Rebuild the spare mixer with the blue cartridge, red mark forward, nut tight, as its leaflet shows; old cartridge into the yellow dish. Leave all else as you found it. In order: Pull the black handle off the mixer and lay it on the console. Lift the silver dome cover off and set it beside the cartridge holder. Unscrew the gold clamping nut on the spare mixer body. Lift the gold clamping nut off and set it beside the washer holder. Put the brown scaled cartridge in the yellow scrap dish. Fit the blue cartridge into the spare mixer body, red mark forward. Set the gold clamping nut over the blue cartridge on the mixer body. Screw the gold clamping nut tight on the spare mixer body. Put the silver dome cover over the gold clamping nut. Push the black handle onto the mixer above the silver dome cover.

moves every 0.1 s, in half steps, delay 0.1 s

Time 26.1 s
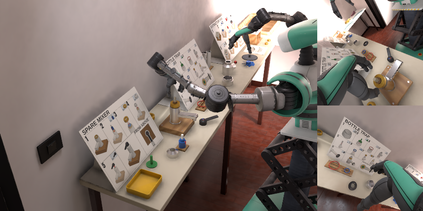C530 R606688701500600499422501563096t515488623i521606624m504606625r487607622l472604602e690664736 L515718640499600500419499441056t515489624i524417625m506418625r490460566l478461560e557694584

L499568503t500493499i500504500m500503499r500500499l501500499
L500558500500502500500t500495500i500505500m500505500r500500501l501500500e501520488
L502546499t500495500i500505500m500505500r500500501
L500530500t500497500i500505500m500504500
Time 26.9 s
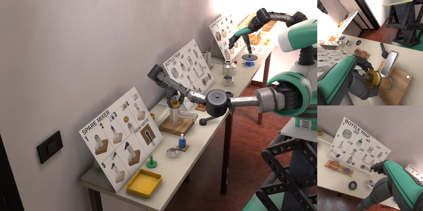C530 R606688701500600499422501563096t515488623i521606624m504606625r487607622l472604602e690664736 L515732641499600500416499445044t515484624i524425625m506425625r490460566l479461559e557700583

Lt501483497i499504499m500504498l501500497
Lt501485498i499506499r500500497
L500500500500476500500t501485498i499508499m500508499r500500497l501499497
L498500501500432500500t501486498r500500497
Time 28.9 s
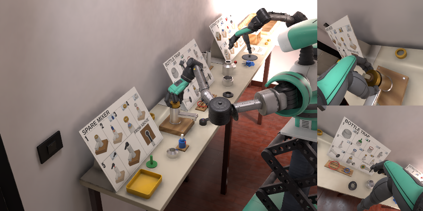C530 R606688701500600499422501563096t515488623i521606624m504606625r487607622l472604602e690664736 L515732641501600500581499558042t516482625i524425626m506426625r489457556l478459551e558700574

L501502497499422498500e495400557
L500500496499416498500t499485497i499507499e503400565
L500500496500406500500t499492499i500504500m500503500e512412574
L500500496500394500500t500499500i500499500m500499500e518430587
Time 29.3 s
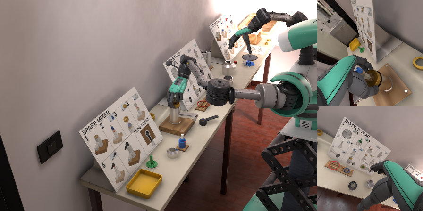C530 R606688701500600499422501563096t515488623i521606624m504606625r487607622l472604602e690664736 L515733641500600500532500595043t515484624i524426626m506426625r489457556l478459551e558681587

L500498496500412500500t501500500e518452573
L499498498502454499500t501500500i500497500m500498500
L499500498502486499500t502500500i500497500m500497500
Lt501501500i500497500m500496500
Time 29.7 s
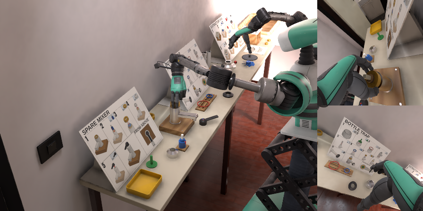C530 R606688701500600499422501563096t515488623i521606624m504606625r487607622l472604602e690664736 L515732640500600500501500600050t515488625i524423626m506423625r489457556l478459551e561675596

Lt501501500i500496500m500496500r500500503l500501502
L501500502502504499500m500497500r500501504l501502505
L502500504500538500500t500500499r501503504l500501504
L501500502500582500500t499499500r500501505e499478445
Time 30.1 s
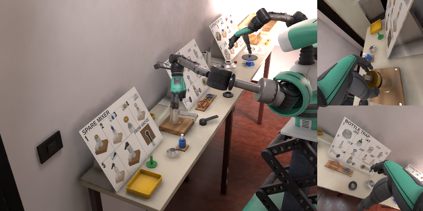C530 R606688701500600499422501563096t515488623i521606624m504606625r487607622l472604602e690664736 L515733641500600500511500599053t516488624i524420626m506420625r490459560l478460555e561675594

L502498499500608500500r500501505l500500502
L502498499500614500500r500500504
L500498500500614500500l501500502e506492407
L500500500498614501500r500500501
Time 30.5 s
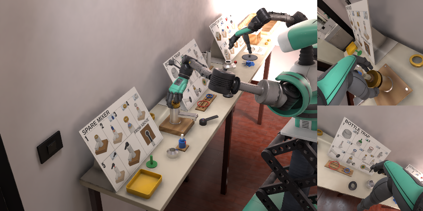C530 R606688701500600499422501563096t515488623i521606624m504606625r487607622l472604602e690664736 L515732641501600500579499562053t515487625i524419626m506420625r490460565l478460557e561671576

L501500497500614500500r500500501l500500502
L501500497500614500500l500500501e519532397
L499498498500614500500
L497500499500614500500l501501501
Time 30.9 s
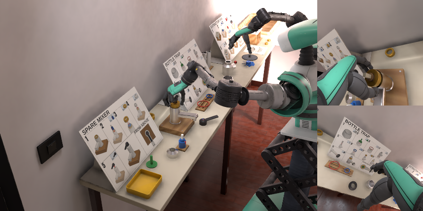C530 R606688701500600499422501563096t515488623i521606624m504606625r487607622l472604602e690664736 L515732641501600498597499474053t515487625i524419626m506420625r490460566l478460559e565677556

L497500499500608500500e523530439
L497500499503600501500
L498498501502594499500
L497498499502592499500
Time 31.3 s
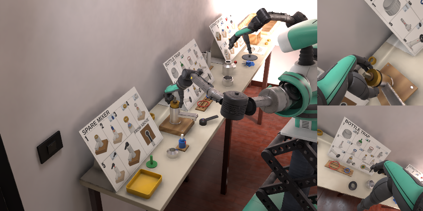C530 R606688701500600499422501563096t515488623i521606624m504606625r487607622l472604602e690665736 L515733641500600498562499422053t515487625i524419626m506420625r490460566l479461560e568682547

L496498500502594499500
Re500500500 L498500501500598500500e479518536
L499500503500604500500
L501502502499608498500
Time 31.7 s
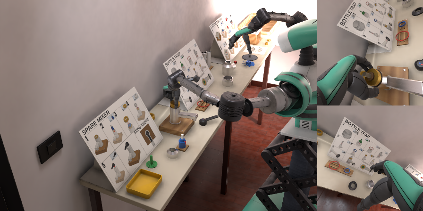C530 R606688701500600499422501563096t515488623i521606624m504606625r487607622l472604602e690665736 L515732641499600499497499400053t515487625i524419626m506420625r490460566l479461560e564685554

L501500502500612500500t500498500i500502500m500501500
L501500502500614500500t500495500i500505500m500505500
L501500502500612500500i500505500e478500629
L503500503498578501500t500495500i499500500m500505500
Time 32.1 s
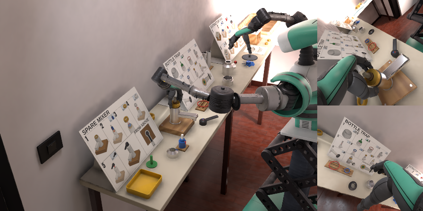C530 R606688701500600499422501563096t515488623i521606624m504606625r487607622l472604602e690664736 L515732641499600501426500433046t515484625i524422626m506423625r490460566l479461560e558686576

L503500501498534501500t500496500m500499500
L501500497498508501500t500498500i500502500m500501500
Lt500493499i500506499m500503499r500500498l500500499
L499500498498496501500t501487498i500508499m500506499r500500497l500500497
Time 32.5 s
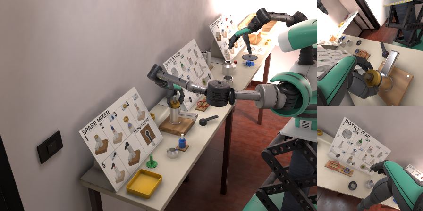C530 R606688701500600499422501563096t515488623i521606624m504606625r487607622l472604602e690664736 L515732641499600501416500445044t515482625i524423626m506424625r490460566l479461559e558686581

L499500498498462501500t501486497i499508498m500507498l501500497
L498498496500420500500t502485497i499508499m500508498r500500497l501499497
L498498496502392499500i499509499r500500497l501499497e523496377
L498498495502384499500r500500497
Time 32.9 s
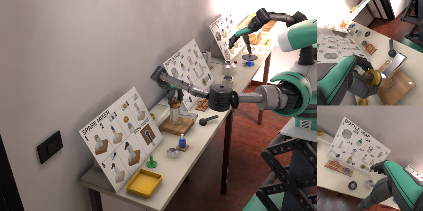C530 R606688701500600499422501563096t515488623i521606624m504606625r487607622l472604602e690664736 L515733641499600499450498413042t515480624i524423625m506424625r490460562l479460555e560686566

L498498496503388501500r500500497l500500498
L498498496503392501500
L498498496503396501500t501487498r500499497l500500498
L498498496503400501500e523494463
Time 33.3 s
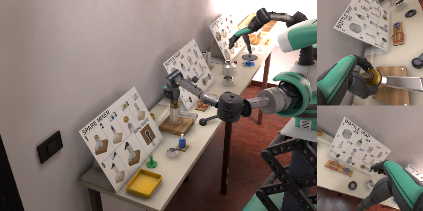C530 R606688701500600499422501563096t515488623i521606624m504606625r487607622l472604602e690665736 L515733641500600499525499403042t516480624i525423626m506424625r490460559l479460553e566686549

L499498498500402500500
L499498498500402500500r500499499l500499499
L499498498500400500500
L499498498500394500500e486474537
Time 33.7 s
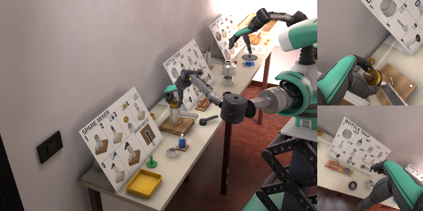C530 R606688701500600499422501563096t515488623i521606624m504606625r487607622l472604602e690664736 L515732641501600499582499443042t516481624i525423626m506425625r490459557l478459552e567684548

L499498498500388500500t499486497r499499499l500499499
L499498498500386500500
L499498498500384500500e474468593
L499498498500384500500
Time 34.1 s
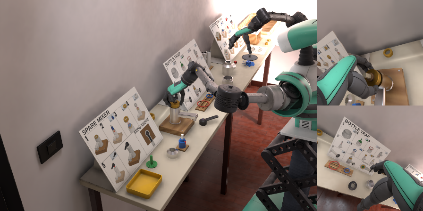C530 R606688701500600499422501563096t515488623i521606624m504606625r487607622l472604602e690664736 L515732641501600500596499530042t516482624i525425626m506426625r490458556l478458551e562678563

L499498498500384500500e485478606
L500498500500384500500i498506499m500504499r500499500
L502498499499384498500t501487498i499505499e498492602
L502500499499386498500t501495500i500502500m500501500e507488598
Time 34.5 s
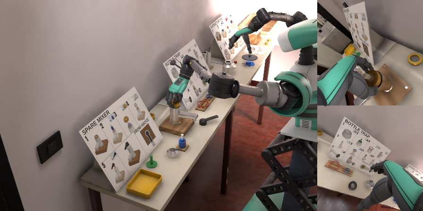C530 R606688701500600499422501563096t515488623i521606624m504606625r487607622l472604602e690664736 L515732641501600500543499590042t514483624i524426625m506426625r490457556l478458551e560675584

L502498499500396500500t501500500i500499500m500499500r500501500e511488587
L502496499500468500500t501501500i500498500
L499498498500552500500t501501500i500498500m500498500e504476465
L498500496501602497500t501502500i500498500m500498500
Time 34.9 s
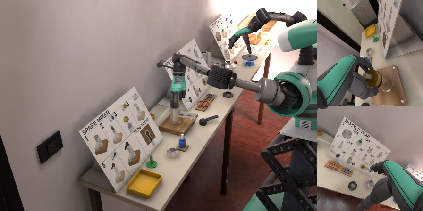C530 R606688701500600499422501563096t515488623i521606624m504606625r487607622l472604602e690664736 L515732641500600500530500595046t515485625i524424626m506425625r490458556l478458551e561672591

L500500496499614498500t500504500i500495500m500495500r500500501l500500501
L501500497500616500500r500500503l500501503
L500500500500616500500r500501503l501503504
L500500500500614500500t500499500r500501507l500501504e514524395
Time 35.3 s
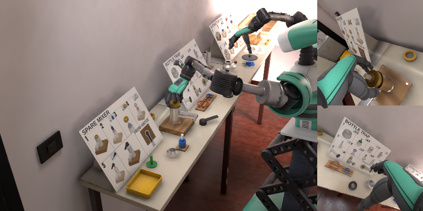C530 R606688701500600499422501563096t515488623i521606624m504606625r487607622l472604602e690664736 L515732640501600499590499543054t515489625i524419626m506420625r490459559l478460553e562672571

L499498498500614500500i499500500r500501505l500500502
L499498498502614499500r500500504l500500502e524538403
L498498501503614501500r500500502
L498500501503610501500r500500502l501500502
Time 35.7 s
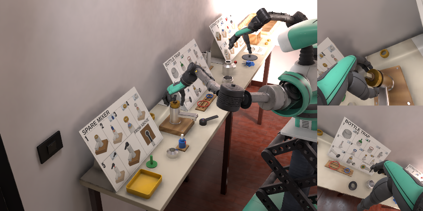C530 R606688701500600499422501563096t515488623i521606624m504606625r487607622l472604602e690664736 L515732641501600498593499463053t515488625i523419626m506420625r490460564l478461556e566679552

L497500499502604499500
L497500499502598499500r500500501l500500502e508514483
L498498501502596499500
L499498503502596499500l500500501e485514520
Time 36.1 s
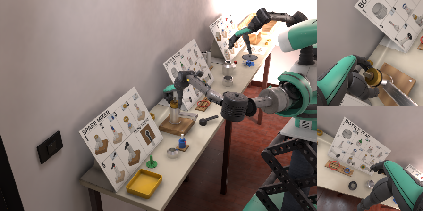C530 R606688701500600499422501563096t515488623i521606624m504606625r487607622l472604602e690665736 L515732640500600498545498411053t515488625i523419626m506420625r490460566l478461559e568683548

L499498503502598499500l501500501
L498500501500602500500
L499498503500608500500
L502500504500614500500t500497500i500503500m500502500
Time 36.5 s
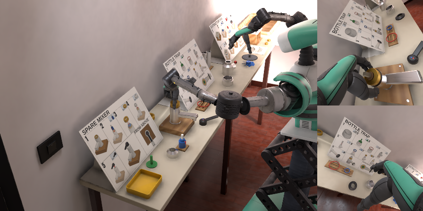C530 R606688701500600499422501563096t515488623i521606624m504606625r487607622l472604602e690665736 L515732641499600499473498404053t515488625i523419626m506420625r490460566l479461559e562685559

L503500503500616500500t500495500i501500500m500505500
L503500503500608500500t500495500i500499500e481500623
L503500501500568500500t500495500m500499500
L502498499498526501500t500496500m500498500
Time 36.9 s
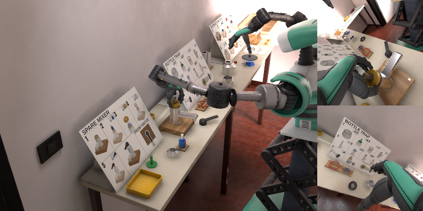C530 R606688701500600499422501563096t515488623i521606624m504606625r487607622l472604602e690664736 L515732641500600501418500443048t515483625i524419626m506423625r490460566l479461559e558685580

Lt500497500i500502500m500502500
Lt500492498i500505499m500506499r500500498l500500498
L500500500500500500500t501487497i500507499m500508498r500500497
L500500500500480500500t501486497i500506499l501500497
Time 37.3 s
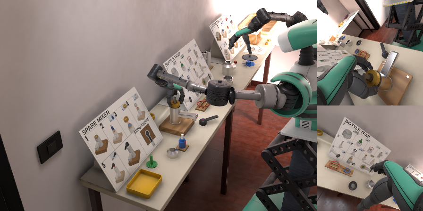C530 R606688701500600499422501563096t515488623i521606624m504606625r487607622l472604602e690664736 L515732641499600500416500445043t515481624i524423625m506423625r490460564l479460558e558685581

L500498500500436500500t501486498i500505500m500508499r500500497
L499498498500400500500r500500497l501500498e517496387
L498498496501386502500r500500497l500500498
L497498497503388501500m499509498r500500497l500500498
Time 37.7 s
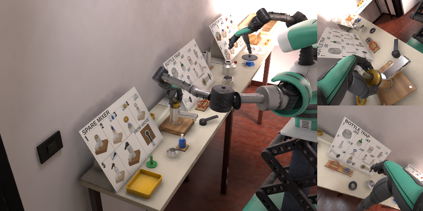C530 R606688701500600499422501563096t515488623i521606624m504606625r487607622l472604602e690665736 L515732641499600499471498404042t515480624i524423625m507423626r490460560l479460555e561685562

L497498497503392501500t501488498i499506499l500500498e533500413
L497500497502394499500r500499497l500499498
L497498497502398499500
L497500497500402500500
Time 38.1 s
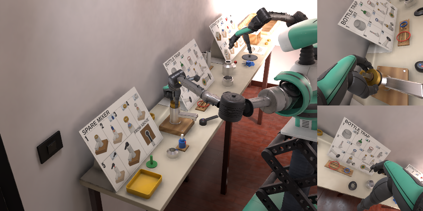C530 R606688701500600499422501563096t515488623i521606624m504606625r487607622l472604602e690664736 L515732641500600499536499407042t517480624i524423625m506424625r490459558l479460553e567685548

L497500497500404500500t498488497r499499499l500499499e507490492
L497498497500402500500
L497498497500396500500
L497498497500390500500t498487498m501507498r500499499l500499499e480466553
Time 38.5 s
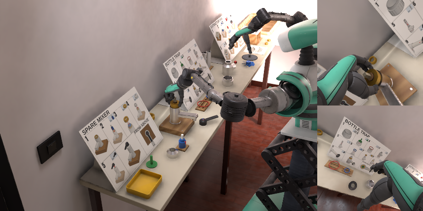C530 R606688701500600499422501563096t515488623i521606624m504606625r487607622l472604602e690664736 L515732641501600499588499452042t517481624i524424625m506425625r490458557l478459552e567682549

L498498496500386500500
L498498496498384501500e474460593
L499500498497382499500
L499500498497382499500e483474607
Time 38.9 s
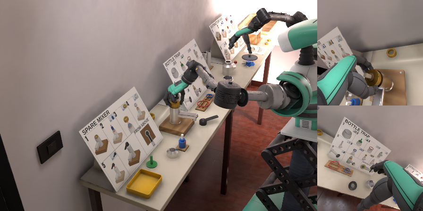C530 R606688701500600499422501563096t515488623i521606624m504606625r487607622l472604602e690664736 L515732641501600501595499531042t514482624i524425625m507426625r490458556l478458551e562675566

L499500498499384498500
L499500498499384498500i499503500m499505499r500499500
L500500500499384498500t501492499i499501500m500502500e499502604
L502500499499384498500t501500500i500499500m501500500r500501500e505500599
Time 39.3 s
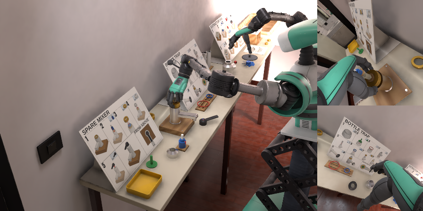C530 R606688701500600499422501563096t515488623i521606624m504606625r487607622l472604602e690664736 L515732641500600501542499591042t512483624i524425625m507426625r490457556l478458551e560674587

L502498499499432498500t501501500m500499500r500501500
L499500498499520498500t502501500i501498500m500498500e503488488
L498500496499588498500t502501500i500497500m500498500
L500498496500612500500t501502500i500497500m500497500
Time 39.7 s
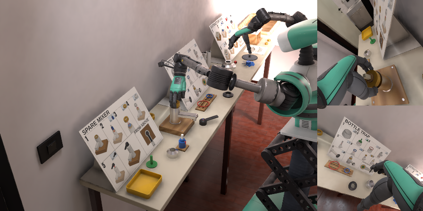C530 R606688701500600499422501563096t515488623i521606624m504606625r487607622l472604602e690664736 L515732641501600500541499591048t514486625i524423625m507424625r490458556l478458551e561672588

L503500497500614500500t500503500m500497500
L501500497498614501500t499502500
L500500500498616501500i500499500e515512394
L498500501500616500500t500500499m500499500r500502502l500501501
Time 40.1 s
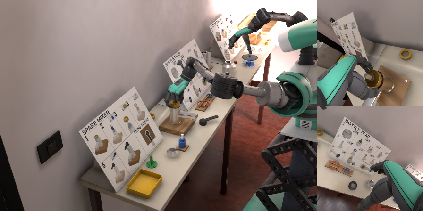C530 R606688701500600499422501563096t515488623i521606624m504606625r487607622l472604602e690664736 L515732640500600499595500531053t514488625i524421625m507421625r490458556l478458551e562673567

L500500500499614498500t501499500i500499500r500501506l501503503
L499498498500614500500i500499500m499499500r500501506l501502506
L499498498502612499500l500501504
L497500499502606499500r500500502l500500502e519526454
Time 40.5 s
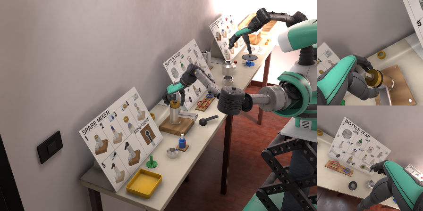C530 R606688701500600499422501563096t515488623i521606624m504606625r487607622l472604602e690664736 L515732641501600498588499452053t514488625i524420625m506420625r490460562l478460556e567681550

L497498499502600499500r500500502l500500502
L498498501502596499500r500500502
L498500501502594499500r500500502
L498500501502598499500r500500502l500500502
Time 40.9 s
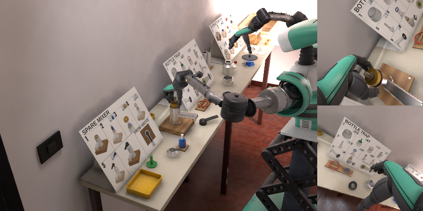C530 R606688701500600499422501563096t515488623i521606624m504606625r487607622l472604602e690664736 L515732640500600498536498407053t515487625i524420625m506420625r490460565l478460558e567684548

L499500503500602500500
L501500502500606500500
L502500504500610500500l501501501
L502500504500614500500t500495500i500505500m500505500
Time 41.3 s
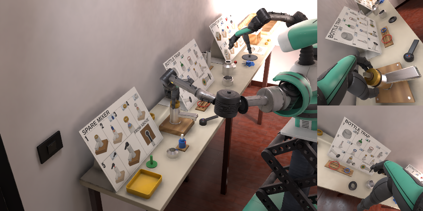C530 R606688701500600499422501563096t515488623i521606624m504606625r487607622l472604602e690664736 L515732641499600499453499412053t515487625i524420625m506420625r490460566l479461560e561685562

L503500503500616500500
L503498503500588500500i500505500m500505500
L503498501500542500500t500495500i500499500m500499500
L501498497498510501500t500497499i499500500m500501499l500500499
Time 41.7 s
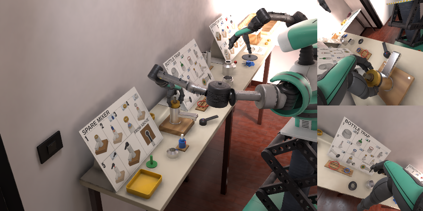C530 R606688701500600499422501563096t515488623i521606624m504606625r487607622l472604602e690664736 L515732641499600501416500445045t515483625i524423625m506423625r490460566l479461560e558686581

Lt501491499i499503500m500503499r500500498l500499498
Lt501487498i499507500m500507499r500500497l501500497
L500500500498472501500t502486498m500507499r500500497l501500497
L500500500498428501500t502485498i500507499m500508499r500500497l501500497e509496414
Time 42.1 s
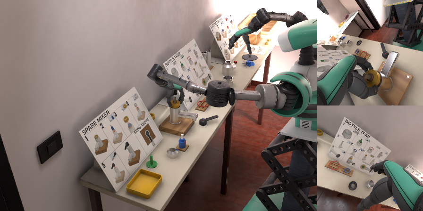C530 R606688701500600499422501563096t515488623i521606624m504606625r487607622l472604602e690664736 L515732641499600499425499434042t515482624i523425626m506425625r490460563l479461557e558686579

L498498496500396500500i500507499r500500497
L498500495502386499500t501485497r500500497l500500498e531494380
L498500496503386501500r500500497l500500498
L498500496503390501500
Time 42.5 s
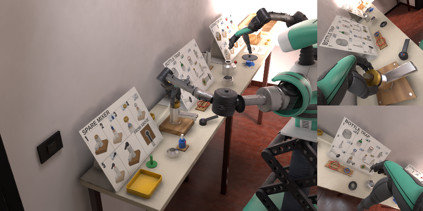C530 R606688701500600499422501563096t515488623i521606624m504606625r487607622l472604602e690664736 L515732641499600499494499400042t515481624i524424626m506424626r490460559l479461554e563685556

L498500496503396501500i499508499m500508498r500499497l500499498
L498498496502400499500
L498498496500404500500
L498500496500402500500r499499499l500499499e505488498
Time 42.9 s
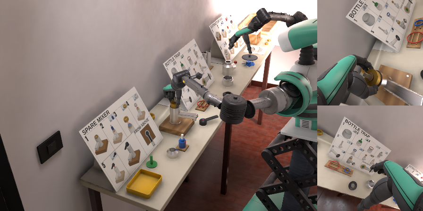C530 R606688701500600499422501563096t515488623i521606624m504606625r487607622l472604602e690664736 L515732641500600499554499416042t515481624i524424626m507424626r491459557l479460552e568686547

L499500498500400500500
L499500498500396500500
L499500498500390500500t500487498r500498499l500499499e478466558
L499500498500386500500
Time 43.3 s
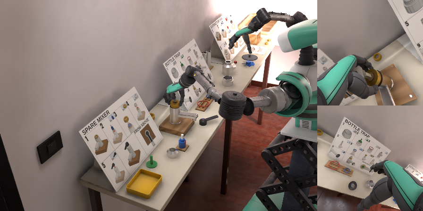C530 R606688701500600499422501563096t515488623i521606624m504606625r487607622l472604602e690664736 L515732641501600500597499474042t516481624i525424626m507425625r490458556l478459551e565681553

L499500498500384500500
L499500498499384498500e478468602
L499500498499384498500
L502498499500384500500
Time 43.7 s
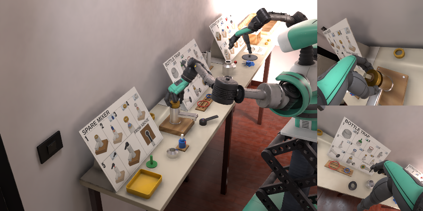C530 R606688701500600499422501563096t515488623i521606624m504606625r487607622l472604602e690664736 L515732641501600500578499562042t515483625i524426626m507426625r490457556l478458551e561675573

L502500499500384500500t500486498i499505499m499505499e494500602
L502500499499386498500t500494499i499502499m500502499e505492597
L502500499500388500500t501500500i500499500m501500500e509494593
L502498499500452500500t501501500i500499500m500499500
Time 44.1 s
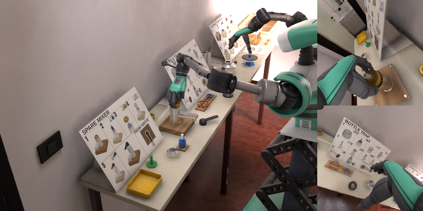C530 R606688701500600499422501563096t515488623i521606624m504606625r487607622l472604602e690664736 L516732641501600500518499598044t515484625i524425625m507425625r490457556l478458551e561674593

L499498498500540500500t501501500i500498500m500498500
L498496496500596500500t500502500i500498500m500498500e503474424
L500498496500614500500t500504500i500496500m500496500
L499498498500616500500t499504500i500496500m500496500r500502504l500502504
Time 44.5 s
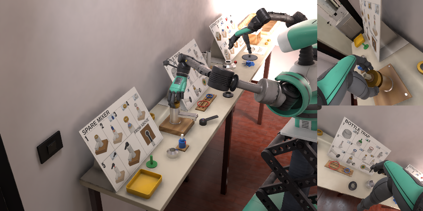C530 R606688701500600499422501563096t515488623i521606624m504606625r487607622l472604602e690664736 L515731641501600500562499578049t516486625i524422625m507422625r490457556l478458551e561670582

L499500498500614500500t500502500r500501503l500501503
L498498501501614502500t499500500r500502507l501502506
L498498501501614502500t500499500r500500504l500500503
L499496498500614500500r500500504l500500503e524534403
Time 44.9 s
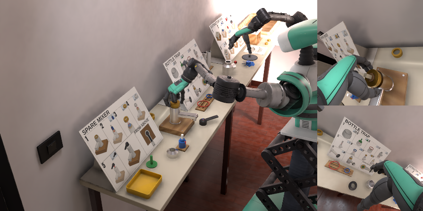C530 R606688701500600499422501563096t515488623i521606624m504606625r487607622l472604602e690664736 L515731641501600499600499507054t515488625i524419625m507420625r490459562l478460556e564675561

L498498496500614500500r500500502l500500502
L499498498503610501500r500500502
L497500499503604501500
L496498500502600499500r500501501l501500501
